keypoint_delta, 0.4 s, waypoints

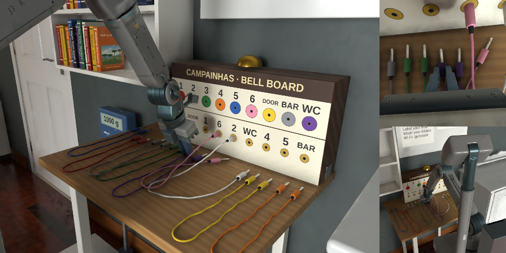R -4 373 863, 29 90 32, 74 0 -67, 12. Camera 394, 0 32 95, 100 -1 0

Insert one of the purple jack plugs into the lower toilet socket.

R525418476509500492491500508
